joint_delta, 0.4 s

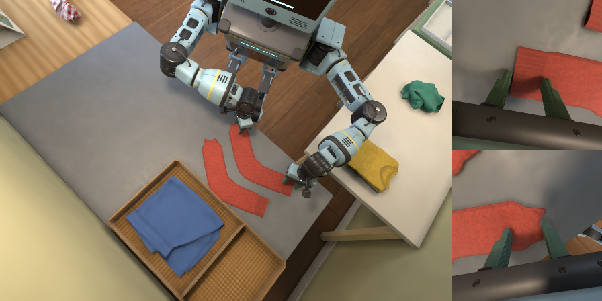R joints 129 8 -95 99 -89 83 -33, 451 46 20, 4 3 -100, -83 -56 -5, 45. L joints 126 51 -92 86 89 -81 33, 613 333 23, 14 -5 -99, -3 -100 4, 45. Torso joints 294. Base. Camera 981 25 1041, -37 0 -93, -34 93 14

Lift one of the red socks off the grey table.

R493500494500492494501500 L492500499499495508500500
